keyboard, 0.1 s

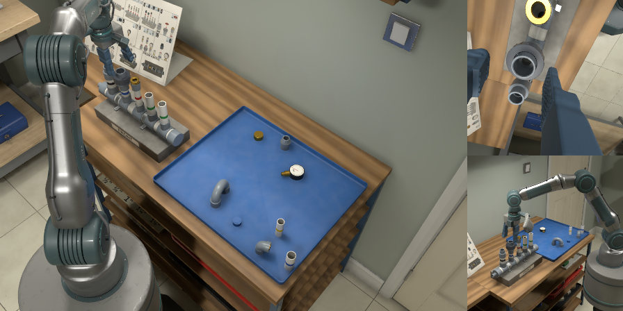R -375 958 1119, -1 100 1, -63 0 -78, 65. Base. Camera 1209, 1 78 63, 100 -1 0

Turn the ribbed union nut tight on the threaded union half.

> d6 s2 q12
